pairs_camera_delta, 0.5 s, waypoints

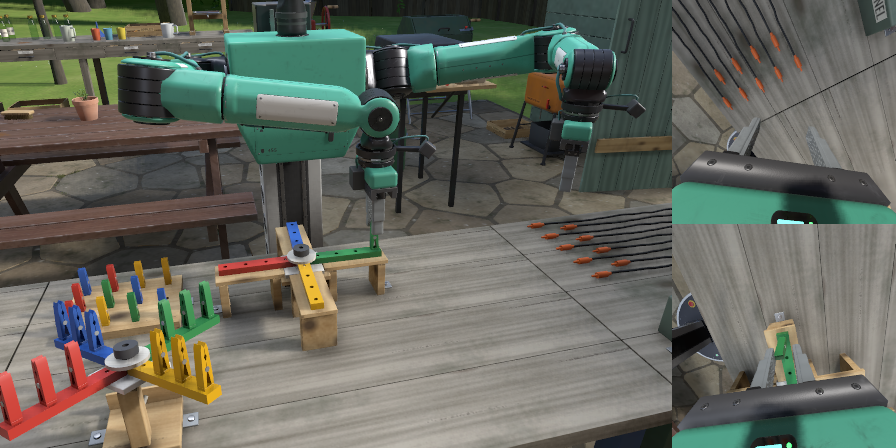R 72 0 948, 2 89 45, 20 44 -88, 26. L 457 -90 1006, 1 89 45, -42 41 -81, 68. Base. Camera 566, -1 -90 -44

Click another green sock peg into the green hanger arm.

R: position x=-77 y=-8 z=-26 rotation rx=+0.2 ry=+16.0 rz=+8.1 grip=+3 | L: position x=+0 y=-1 z=+1 | base forward=+0 left=+0 turn_left=+0.0
